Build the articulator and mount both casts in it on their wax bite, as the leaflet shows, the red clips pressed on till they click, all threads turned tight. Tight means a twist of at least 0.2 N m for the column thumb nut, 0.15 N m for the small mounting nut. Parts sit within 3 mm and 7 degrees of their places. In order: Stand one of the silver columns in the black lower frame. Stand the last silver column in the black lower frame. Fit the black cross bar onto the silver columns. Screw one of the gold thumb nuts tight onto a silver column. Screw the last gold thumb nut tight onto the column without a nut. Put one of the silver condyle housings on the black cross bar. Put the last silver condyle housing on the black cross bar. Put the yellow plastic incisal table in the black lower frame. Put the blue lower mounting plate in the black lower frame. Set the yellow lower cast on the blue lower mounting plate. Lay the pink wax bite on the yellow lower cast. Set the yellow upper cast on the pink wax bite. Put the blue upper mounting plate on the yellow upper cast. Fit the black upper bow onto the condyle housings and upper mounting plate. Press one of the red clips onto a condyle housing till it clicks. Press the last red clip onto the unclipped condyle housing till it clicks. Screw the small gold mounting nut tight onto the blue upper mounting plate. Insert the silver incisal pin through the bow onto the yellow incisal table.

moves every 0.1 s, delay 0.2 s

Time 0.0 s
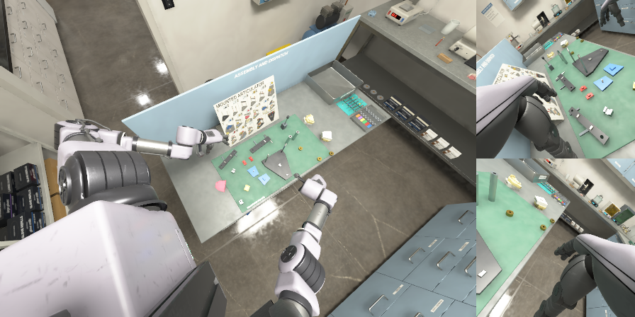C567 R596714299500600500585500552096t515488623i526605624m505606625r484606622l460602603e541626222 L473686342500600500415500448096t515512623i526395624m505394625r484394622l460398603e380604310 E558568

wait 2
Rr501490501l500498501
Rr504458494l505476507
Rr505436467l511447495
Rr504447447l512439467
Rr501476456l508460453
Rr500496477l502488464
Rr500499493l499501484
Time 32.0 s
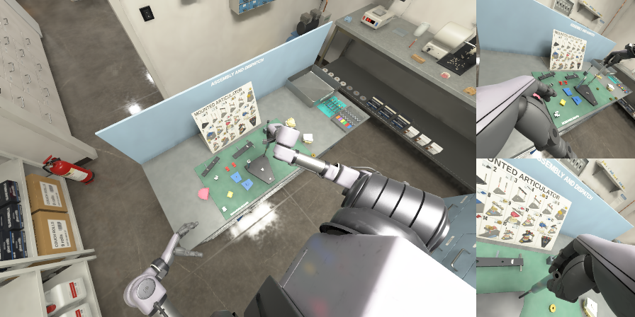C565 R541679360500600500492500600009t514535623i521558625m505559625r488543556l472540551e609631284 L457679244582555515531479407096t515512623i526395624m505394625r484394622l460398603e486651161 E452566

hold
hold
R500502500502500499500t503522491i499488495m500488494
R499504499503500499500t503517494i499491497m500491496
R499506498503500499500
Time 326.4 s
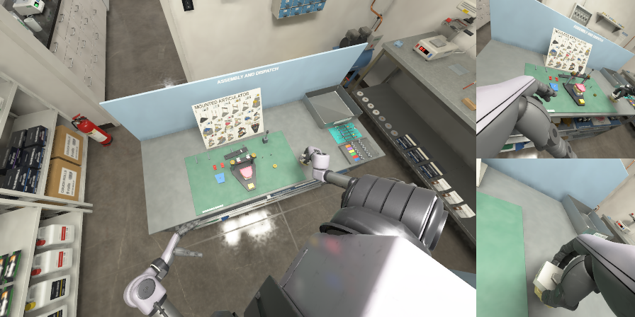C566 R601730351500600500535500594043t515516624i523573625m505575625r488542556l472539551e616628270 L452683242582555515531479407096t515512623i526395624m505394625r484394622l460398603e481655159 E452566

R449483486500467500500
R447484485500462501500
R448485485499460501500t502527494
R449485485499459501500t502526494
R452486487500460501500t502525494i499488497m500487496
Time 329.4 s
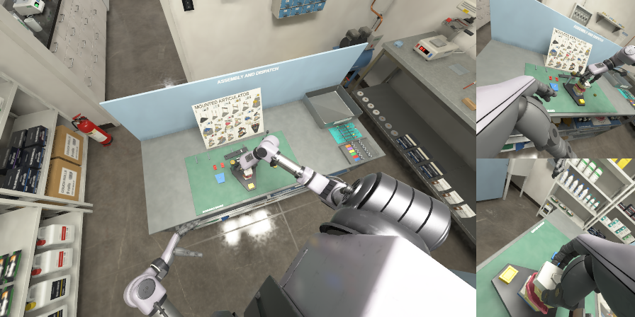C566 R507710325499600500406499465043t516516624i523573626m505575626r488543556l472540550e583649278 L452683242582555515531479407096t515512623i526395624m505394625r484394622l460398603e481655159 E452566

R500503500
hold
R500501500
hold
hold
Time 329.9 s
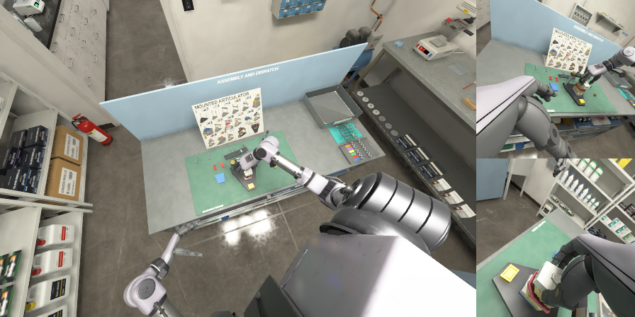C566 R507712325500600500406500465043t516516624i523573626m505575626r488543556l472540550e582649277 L452683242582555515531479407096t515512623i526395624m505394625r484394622l460398603e481655159 E452566

R500500500t501519497i499491498m500490497
Rt500508499i500496499m500496499
Rt500499500i500501500m500501500
hold
Ri500501500m500501500
Rt500499500i500501500m500501500
Rt500498500i500502500m500502500
Rt500495500i501507500m500506500r500499502l500499502
Rt500493500i501509500m500507500r500499505l500499504
Rt500496500r500499505l500499504
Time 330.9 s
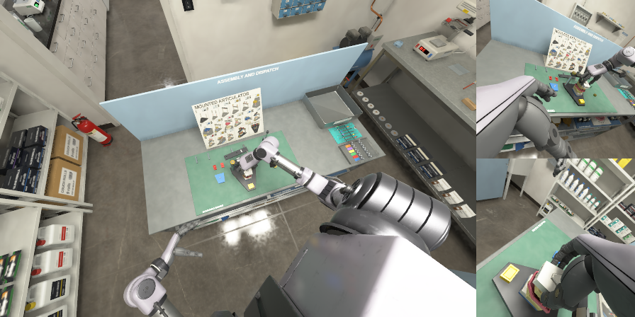C566 R507712325500600500406500465049t515513624i523576626m505578626r488543556l472540550e582649277 L452683242582555515531479407096t515512623i526395624m505394625r484394622l460398603e481655159 E452566

Rt500499500r500499505l500499505
Rr500499505l500499505
Rr500499504
Rr500499503
Rl500500501
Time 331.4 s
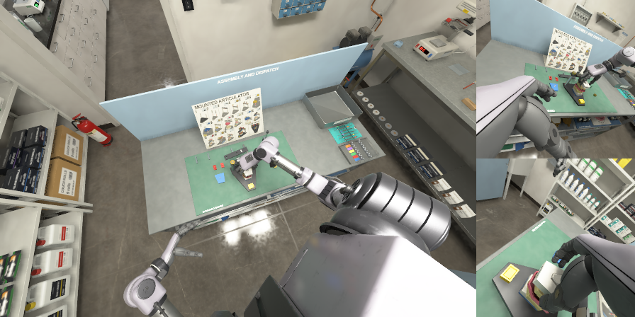C566 R507712325500600500406500465061t515508624i524584626m505584626r489541564l473538558e582649277 L452683242582555515531479407096t515512623i526395624m505394625r484394622l460398603e481655159 E452566

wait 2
R500497500
R500492500
R500483500
R500475500
R500479500
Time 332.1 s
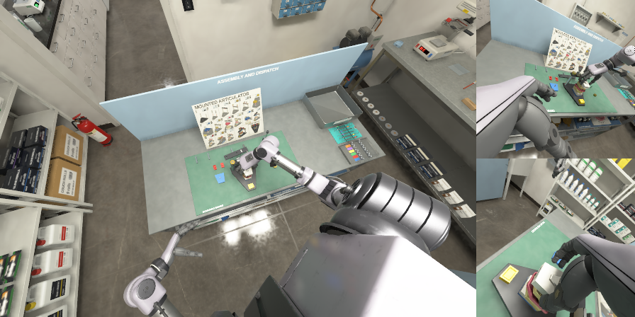C566 R507710325499600500406500465061t516509624i524584626m505584626r489540566l473538559e583649277 L452683242582555515531479407096t515512623i526395624m505394625r484394622l460398603e481655159 E452566

hold
hold
R500500500
B501501500
B503505500
B508514500
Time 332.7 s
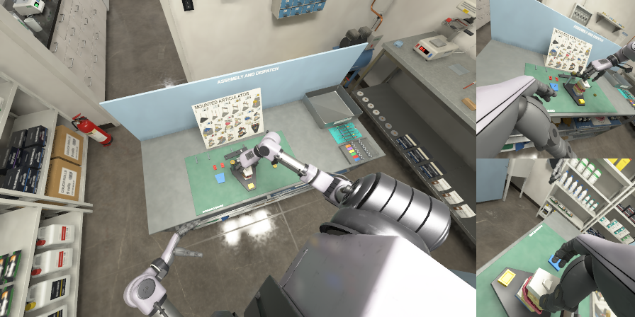C566 R507703325500600500406500465061t516509624i524584626m505584626r489540566l473538559e586647279 L452683242582555515531479407096t515512623i526395624m505394625r484394622l460398603e481655159 E452566

B515526500
B522537500
B527546500
B530553500
B532556500
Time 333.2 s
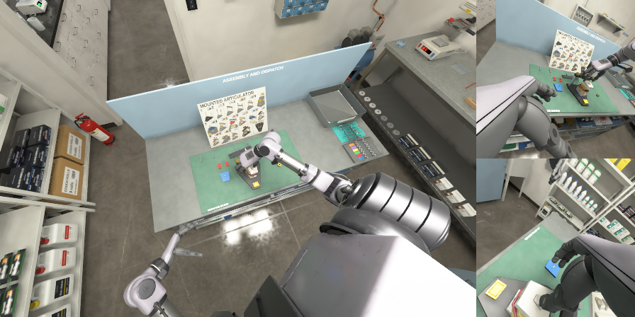C566 R510702323500600500407500463061t516509624i524584626m505584626r489540566l473538559e589646280 L456682239582555516533479408096t515512623i526395624m505394625r484394622l460398603e487654157 E452566

B533557500
B531553500
B529549500
B524542500
B518532500
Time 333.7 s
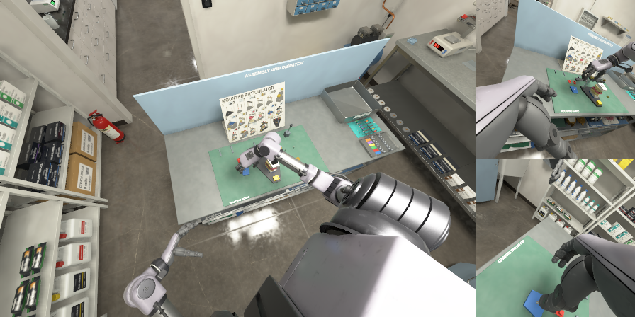C566 R511701324499600500407500464061t516509624i524584626m505584626r489540566l473538559e587645278 L456681241582555515531479407096t515512623i526395624m505394625r484394622l460398603e483653157 E452566

B511520500
B505508500
hold
hold
hold
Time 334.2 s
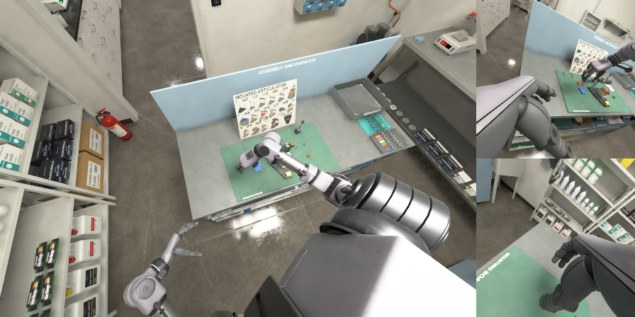C566 R513698321499600500407500464061t516509624i524584626m505584626r489540566l473538559e593642277 L459678238582555515532479408096t515512623i526395624m505394625r484394622l460398603e489650155 E452566

hold
hold
R500496500500503500500t499499500i500502500m500502500
R501493501500507500500t499498500i500503500
R505495504500513500500
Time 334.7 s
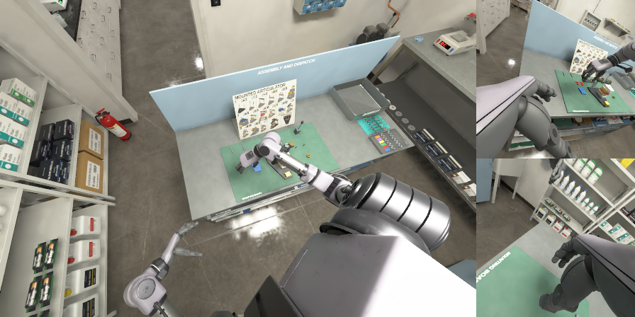C566 R514698322500600500407500464061t516509624i524584626m505584626r489540566l473538559e593642277 L459678238582555515532479408096t515512623i526395624m505394625r484394622l460398603e489650155 E452566

R508500507500520500500t500499500i500501500
R510506509500529500500
R511510509500537500500
R510512508500542501500
R510513508501545501500
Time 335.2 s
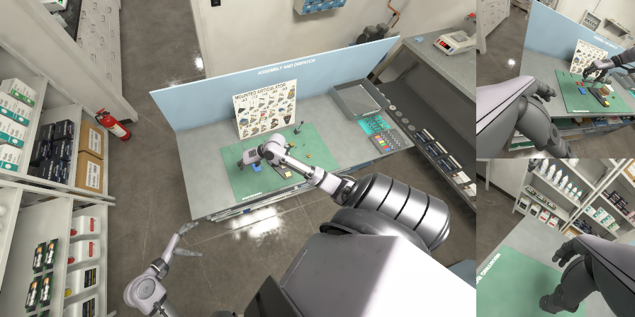C566 R516697324500600500400500493065t515507624i524587626m505586626r489540566l473538559e599639274 L459678238582555515532479407096t515512623i526395624m505394625r484394622l460398603e489650155 E452566

R509513508501547500500
R509513507501548500500
R508512507501548500500
R508513506501548499500
R507512507501547499500
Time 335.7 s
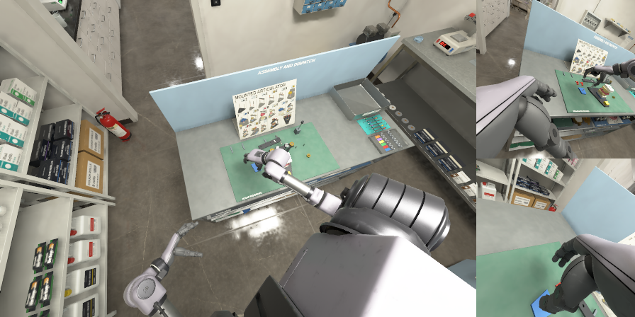C566 R521702328499600499420499559065t515507624i524587626m505586626r489540566l473538559e595644255 L459678238582555515532479408096t515512623i526395624m505394625r484394622l460398603e489650155 E452566

R506512507501547499500
R507512507501548499500
R507513507501548499500
R507513507501547498500
R507514507501548498500
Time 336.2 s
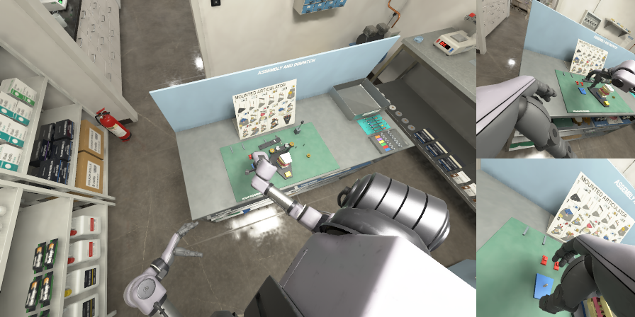C566 R526709332499600500501500600065t515507624i524587626m505586626r489540566l473538559e578649245 L459678238582555515532479408096t515512623i526395624m505394625r484394622l460398603e489650155 E452566

R507514507501547499500
R508515507500546499500
R507515506499541499500
R505516506499536499500
R504514504500526499500
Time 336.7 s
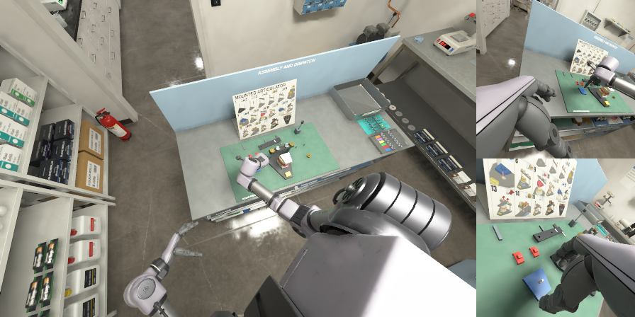C566 R529716335500600502569498573065t515507624i524587626m505586626r489540566l473538559e560651255 L459678238582555515532479408096t515512623i526395624m505394625r484394622l460398603e489650155 E452566

R502512502500517499500
R501509500499508499500
R500506500499503499500
R500503500
hold
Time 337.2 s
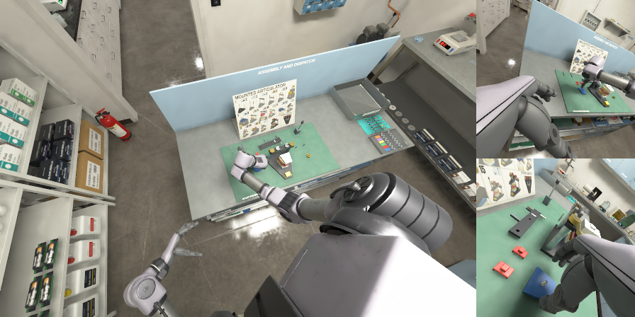C566 R532723337502600501595498532065t515507624i524587626m505586626r489540566l473538559e551650266 L459678238582555515532479408096t515512623i526395624m505394625r484394622l460398603e489650155 E452566

hold
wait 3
R501500499
hold
R501500500
hold
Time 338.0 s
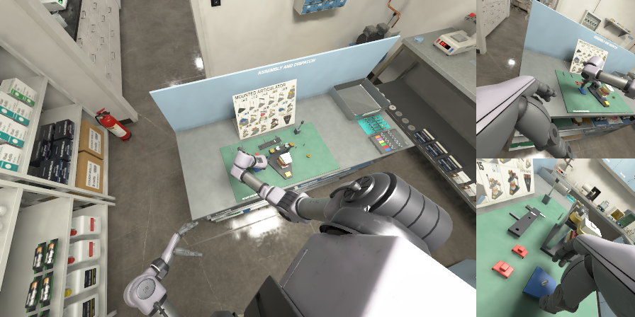C566 R532724337502600501595498531065t515507624i524587626m505586626r489540566l473538559e551650266 L459678238582555515532479408096t515512623i526395624m505394625r484394622l460398603e489650155 E452566

hold
R500508500
R500516501
R500518500
R499516500
R499512500
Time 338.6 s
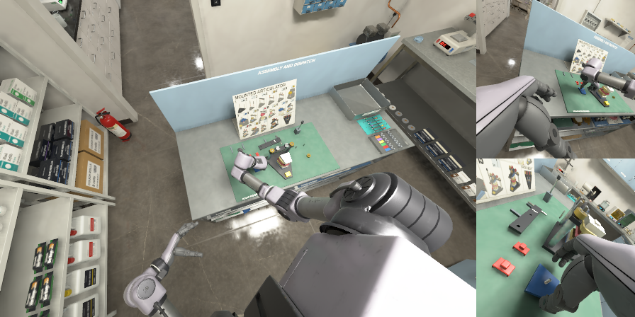C566 R532729337502600500595497531065t515507624i524587626m505586626r489540566l473538559e550650267 L459678238582555515532479408096t515512623i526395624m505394625r484394622l460398603e489650155 E452566

R500508500
R500504500
R500502500
hold
hold
Rt501502500i500499500m500498500
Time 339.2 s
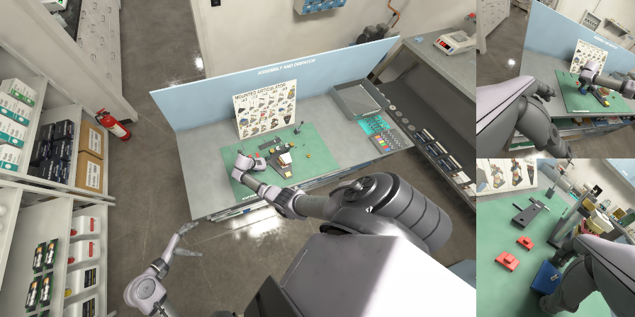C566 R532733338502600501595498531065t514507624i524587626m505586626r489540566l473538559e547649269 L459678238582555515532479408096t515512623i526395624m505394625r484394622l460398603e489650155 E452566

Rt501505500i500496500m500495500
hold
Rt501505500i500495500m500495500
Rt501505500i500495500m500494500
Ri500495500m500494500
Rt501505500i500495500m500494500
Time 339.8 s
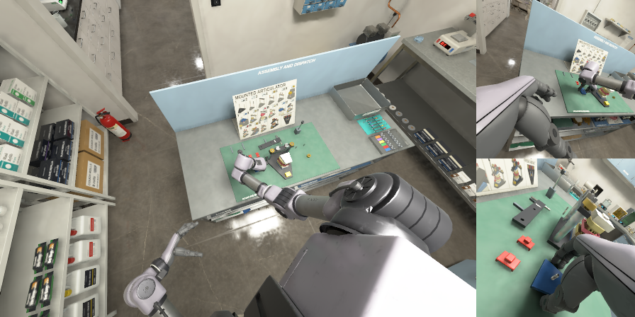C566 R532733338502600501595498531058t514508624i524582626m505581626r489540566l473538559e547649269 L459678238582555515532479408096t515512623i526395624m505394625r484394622l460398603e489650155 E452566

Rt501506500i500495500m500494500
Ri500495500m500494500
Ri499494500m500494499
Rt501506500i499494500m500494499
Rt501502500i499494500m500497500
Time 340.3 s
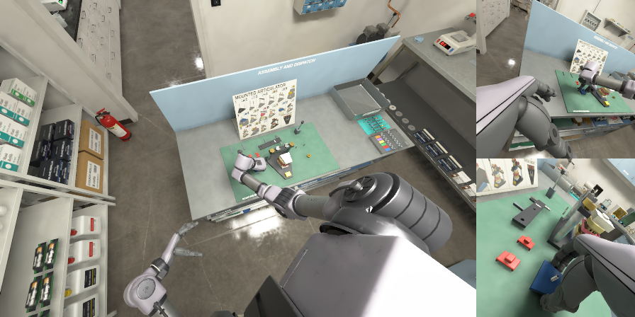C566 R531733338502600501595498531049t514509624i523574626m505572626r489540566l473538559e547649269 L459678238582555515532479408096t515512623i526395624m505394625r484394622l460398603e489650155 E452566

Rt501506500i500498499m500498499
Rt501512500i500497499m500497499r500500498l500500498
Rt501519499i500495499m500494498r500500497
Ri500494499l500500497
Rt502519498i499493499m500493498r500500497
Ri499492498r500500497l500500498
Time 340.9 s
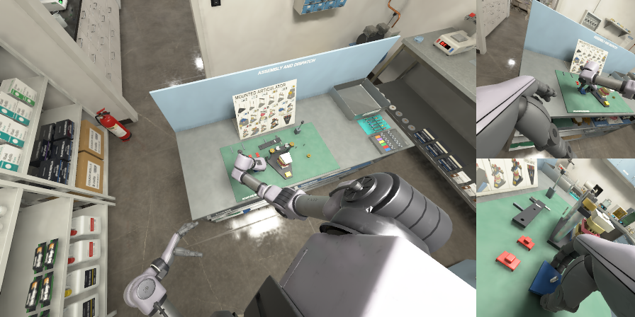C566 R531733338502600501595498531045t514510624i523571625m505569625r489540564l473538558e547649269 L459678238582555515532479408096t515512623i526395624m505394625r484394622l460398603e489650155 E452566

Rm500493498l500500498
Rr500500497l500500498
hold
R502501500i500493499r500501497l500501498
R502496500
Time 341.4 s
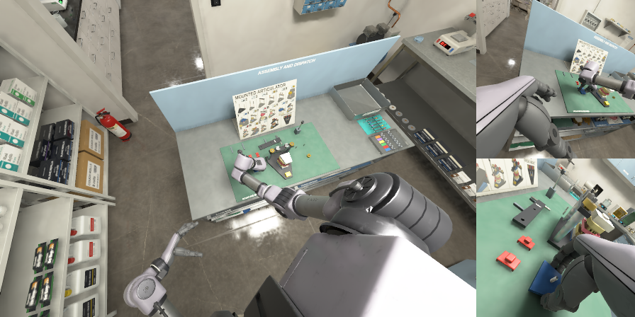C566 R531733338502600501595498531044t514510624i523570625m505568625r489540559l473538554e547649269 L459678238582555515532479408096t515512623i526395624m505394625r484394622l460398603e489650155 E452566

R502488500
R501477500t502515499i500493499m500494498r500501499l500501498
R501469500t501513499i500494499m500495498
R503459500t501514499m500494498r500501499
R504450500500499500500t501515498i499493498r500501499l500501499
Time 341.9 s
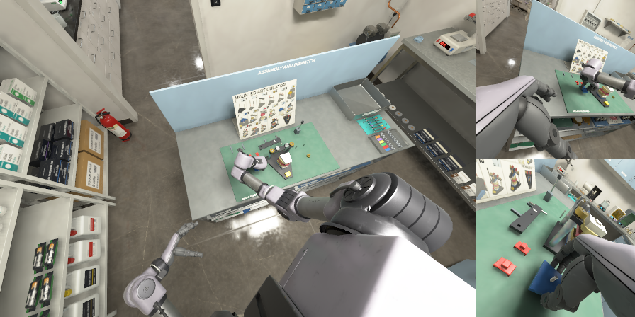C566 R532727338502600501595498531044t515511624i523571626m505568626r488542557l472539552e550650267 L459678238582555515532479408096t515512623i526395624m505394625r484394622l460398603e489650155 E452566

R507446501t501517498i499492498m500493498
R512446501t501518498m500492498
R521451502
R529460503500499500500
R540476504m500492497
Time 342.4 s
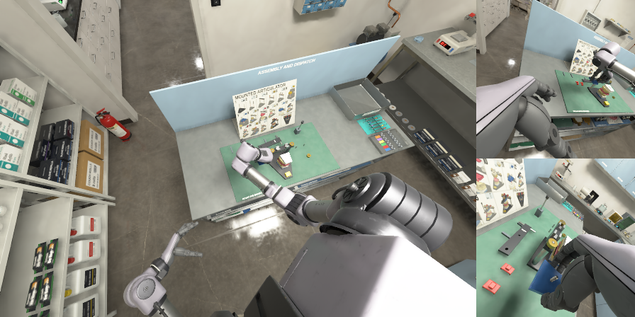C566 R536701338502600501595498532044t514511624i523571625m505569626r488543556l472540550e558651263 L459678238582555515532479407096t515512623i526395624m505394625r484394622l460398603e489650155 E452566

R549489505
R554498505499499499500t501513499i500494499m500494498
R554501505
R548507504
R538512503
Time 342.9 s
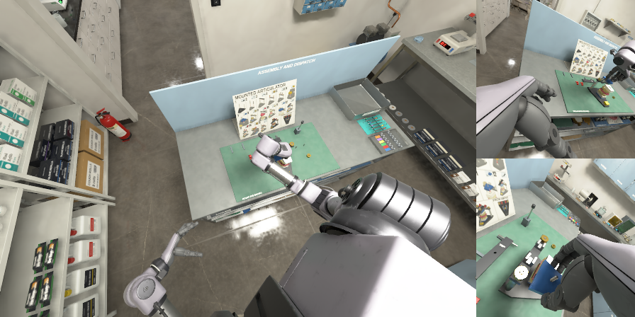C566 R559692340502600501594498533044t514511624i523572625m505569626r488543556l472541550e582648267 L459678238582555515532479408096t515512623i526395624m505394625r484394622l460398603e489650155 E452566

R523516502t501515499i500493499m500493498
R511515501t502517498i499492498m500492497
R503512500
R501507500t502516498m500493497
Rt501514499i500494499m500494498
